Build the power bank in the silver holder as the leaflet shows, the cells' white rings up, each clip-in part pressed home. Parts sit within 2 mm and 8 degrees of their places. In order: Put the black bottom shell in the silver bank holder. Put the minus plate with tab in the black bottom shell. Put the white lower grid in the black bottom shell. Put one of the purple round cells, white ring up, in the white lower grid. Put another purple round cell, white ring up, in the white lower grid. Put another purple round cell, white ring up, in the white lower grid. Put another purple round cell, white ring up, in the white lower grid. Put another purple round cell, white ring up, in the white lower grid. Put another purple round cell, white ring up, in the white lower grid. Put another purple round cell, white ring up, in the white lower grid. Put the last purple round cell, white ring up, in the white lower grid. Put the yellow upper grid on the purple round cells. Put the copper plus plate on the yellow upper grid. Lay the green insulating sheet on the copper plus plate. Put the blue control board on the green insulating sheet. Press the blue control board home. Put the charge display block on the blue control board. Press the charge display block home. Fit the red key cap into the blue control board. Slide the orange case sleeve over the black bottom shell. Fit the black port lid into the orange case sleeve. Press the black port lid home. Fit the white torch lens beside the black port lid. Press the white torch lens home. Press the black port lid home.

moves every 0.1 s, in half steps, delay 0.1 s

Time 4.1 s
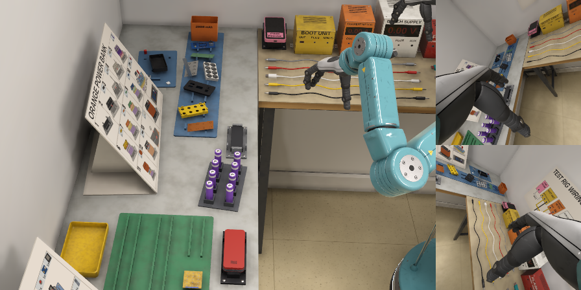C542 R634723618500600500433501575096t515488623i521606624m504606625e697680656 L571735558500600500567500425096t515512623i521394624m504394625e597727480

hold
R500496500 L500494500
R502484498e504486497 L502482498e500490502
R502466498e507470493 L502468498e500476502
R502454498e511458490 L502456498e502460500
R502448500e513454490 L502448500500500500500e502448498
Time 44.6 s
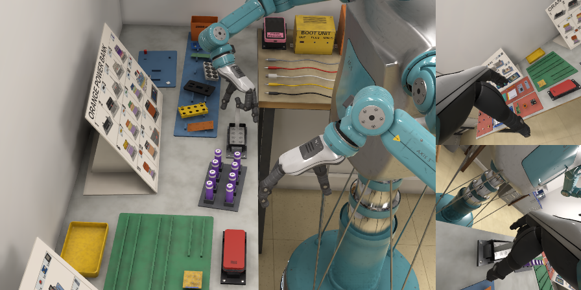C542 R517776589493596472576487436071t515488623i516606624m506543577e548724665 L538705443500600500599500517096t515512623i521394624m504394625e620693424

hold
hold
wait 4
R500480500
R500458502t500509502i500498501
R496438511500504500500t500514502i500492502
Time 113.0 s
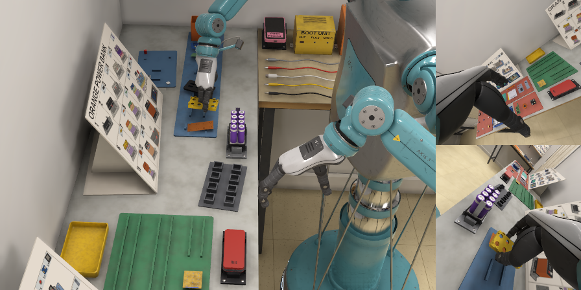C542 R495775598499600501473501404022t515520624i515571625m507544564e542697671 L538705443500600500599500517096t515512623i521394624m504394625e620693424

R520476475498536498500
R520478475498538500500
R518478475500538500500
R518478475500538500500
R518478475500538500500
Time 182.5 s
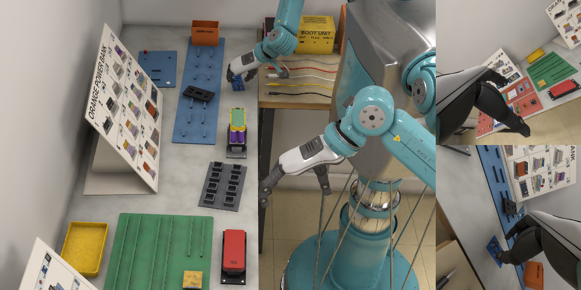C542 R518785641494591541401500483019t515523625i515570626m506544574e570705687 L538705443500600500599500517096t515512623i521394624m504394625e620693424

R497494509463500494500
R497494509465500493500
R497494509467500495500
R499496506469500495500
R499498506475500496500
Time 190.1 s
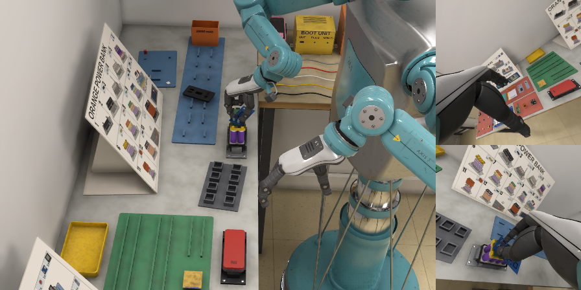C542 R515764570498600500408498539007t517531625i515561626m507545562e526715632 L538705443500600500599500517096t515512623i521394624m504394625e620693424

R500498500502488498500e491474505
R498498500503480495500e489464510
R498498498505472493500e490456512
R498498500507470493500e490454512
R500498500507468495500
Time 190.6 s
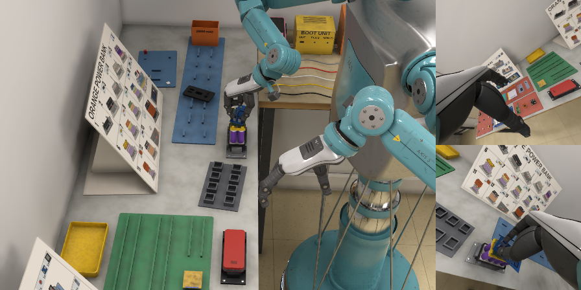C542 R515763570501600503403501523007t516531625i515561626m507545562e523705634 L538705443500600500599500517096t515512623i521394624m504394625e620693424

R502500500504470497500
R500500500502472498500
R500502502500474498500
R500502500498478500500e503484522
R500502500500482500500
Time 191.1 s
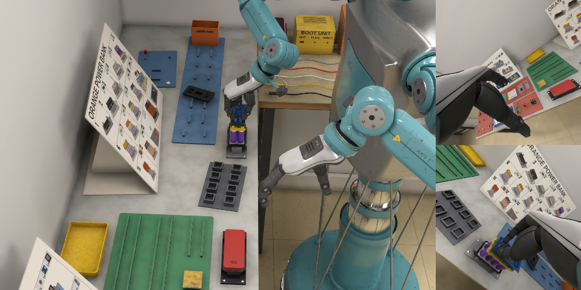C542 R516764570502600506400503497007t516531625i515561626m507545562e523701639 L538705443500600500599500517096t515512623i521394624m504394625e620693424

R500502500500486500500
R500502500500490500500
R500500500500492500500
hold
R500500500500498500500
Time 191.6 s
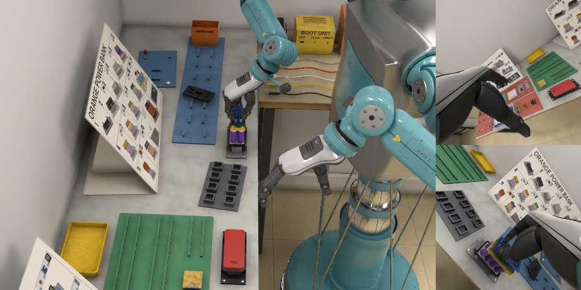C542 R516764570502600506401502486007t516531625i515561626m507545562e524700641 L538705443500600500599500517096t515512623i521394624m504394625e620693424

hold
hold
R500502500498506500500
R500504498498512500500
R500504498498514500500
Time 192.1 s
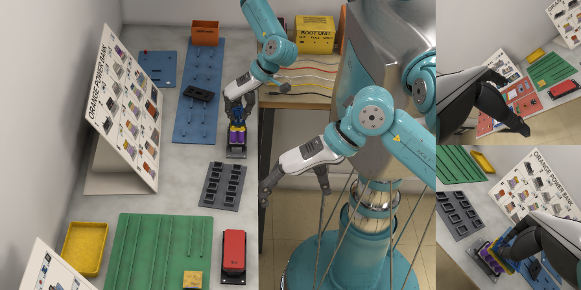C542 R515764570502600505401502490007t516531625i515561626m507545562e524701641 L538705443500600500599500517096t515512623i521394624m504394625e620693424

R500504498498512500500
R500506500
R500508500t499514496i503485495
hold
hold
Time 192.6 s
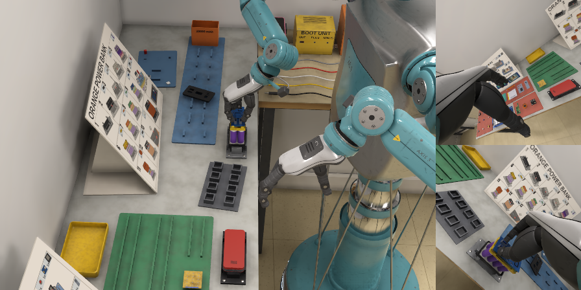C542 R515766570502600504400502495007t515531625i516561626m507545562e524703639 L538705443500600500599500517096t515512623i521394624m504394625e620693424

hold
hold
R498498500500506500500
R498498500500512500500
R498500498500514500500
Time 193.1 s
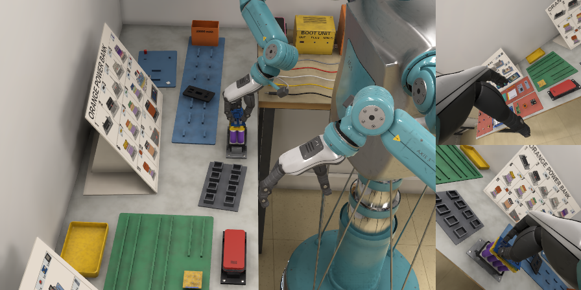C542 R515766570502600504400502498007t514531625i516561626m507545562e524703639 L538705443500600500599500517096t515512623i521394624m504394625e620693424

R498500498500510500500
R500502500500506500500t502514496
R500502500t502511497i501489496
Rt500504499i500496499
Rt500499500i500501500
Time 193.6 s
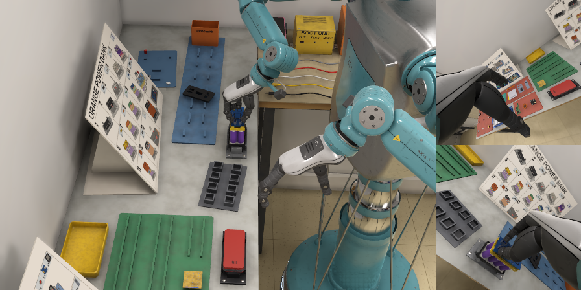C542 R515766570502600504400502505007t515531625i516562626m507545562e523704637 L538705443500600500599500517096t515512623i521394624m504394625e620693424

Ri500501500
Rt500498500i500502500
Rt500498500i500502500
Rt500495500i500506500m500500502
Rt500495499
Rt500497499i499504499m500498507
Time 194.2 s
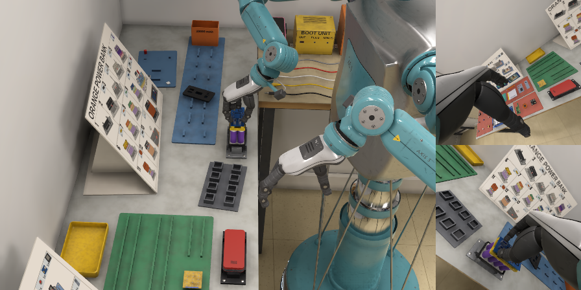C542 R515766570502600504400502505014t514526625i516567626m507545563e523704637 L538705443500600500599500517096t515512623i521394624m504394625e620693424

Rm500498508
Rt501500500m500499508
R500498502t501503500i500497500m500500506
R501492506t501504500i500495500
R500486514498498500500
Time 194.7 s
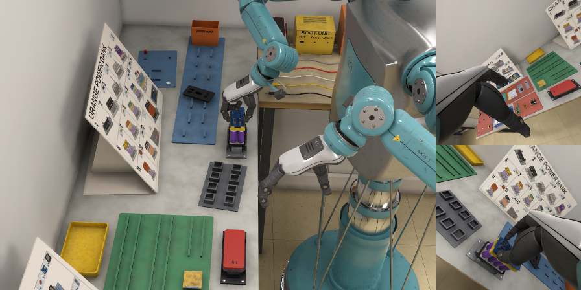C542 R515766570502600504400502505015t515526624i515568625m507543573e524704638 L538705443500600500599500517096t515512623i521394624m504394625e620693424

R502488528494496503500t500504500i500495500
R504498538492496503500
R503510530t500503500
R500518514498498500500t500501500i500497499m499501499e508504515
R498518502t500506499i501493498m500500498e502502502
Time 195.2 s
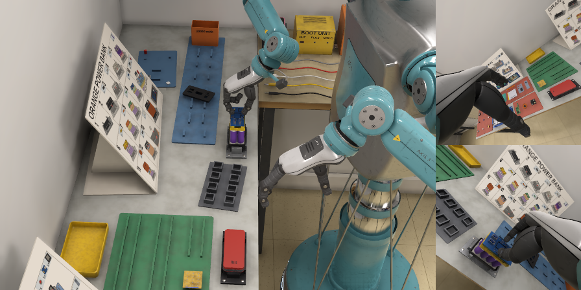C542 R515765577500600500400500502007t515531624i515562625m507543574e527703647 L538705443500600500599500517096t515512623i521394624m504394625e620693424

R500516498t500499500i500499500m500501500
R502516500t500504499i500496499m500500499
R500520502t501508498i501494498m500500497
R500520502t502511497i502491497
R498520502t502511497m500500497
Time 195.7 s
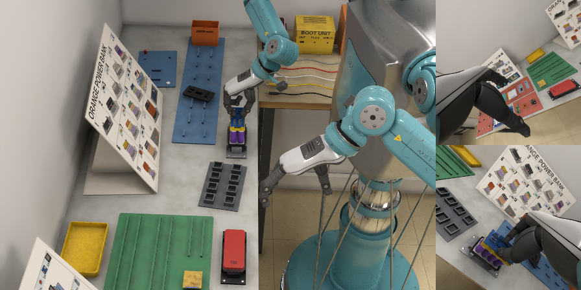C542 R516767576500600499400500501004t514532623i516557624m506544572e527704647 L538705443500600500599500517096t515512623i521394624m504394625e620693424

Rm500500497
Rm500500497
R502520500t501506499m500500497
Rt501504499i500497499m500500497
R502518502t501502500i500498500m500500497
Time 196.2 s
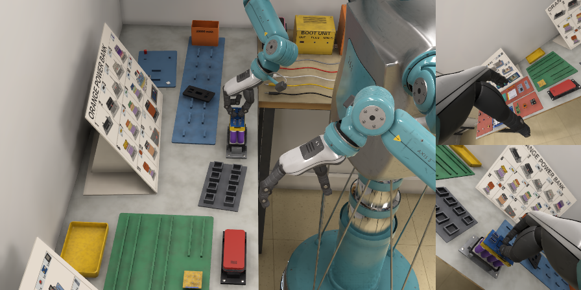C542 R515767577500600499400500502000t515537622i517554623m507544568e527704647 L538705443500600500599500517096t515512623i521394624m504394625e620693424

R502514502t501500500i499500500m500500497
R502510502t500498501i499502501m500501498
R502506502t500497501i499503501m500501500
R502502502t500496501i499504501m500500502
R502500500t500495502i499505502m500499503
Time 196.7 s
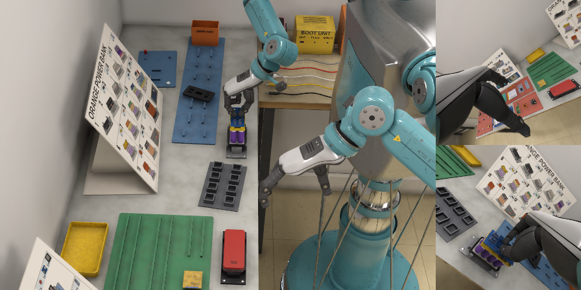C542 R515767577500600499400500501000t515537622i517554623m507545564e527704647 L538705443500600500599500517096t515512623i521394624m504394625e620693424

R502498500t500497501m500499504
R500494500t500498501i499504501
R500490500m500500503
R500480500t500498501i499503501m500500505
R500476500m499500505
